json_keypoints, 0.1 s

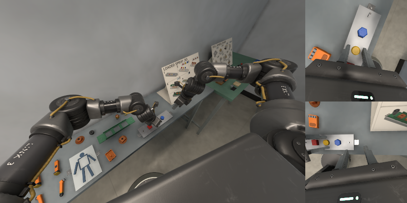R 471 -331 112, 27 16 -95, 49 -87 0, 46. L 451 -183 28, 18 -39 -90, -90 -43 1, 36. Base. Camera 124 -29 631, 62 -24 -74, -36 -93 0
{"right": {"points": [438.5, -350.1, 226.2, 455.0, -302.4, 112.4, 487.2, -360.4, 112.1]}, "left": {"points": [428.5, -135.5, 136.3, 425.3, -195.1, 28.5, 475.9, -170.6, 28.2]}, "base": [0.0, 0.0, 0.000]}

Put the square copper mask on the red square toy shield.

{"right": {"points": [438.4, -349.8, 226.4, 454.9, -302.2, 112.6, 487.1, -360.1, 112.3]}, "left": {"points": [428.9, -134.3, 141.8, 426.0, -193.8, 33.9, 476.5, -169.2, 33.6]}}
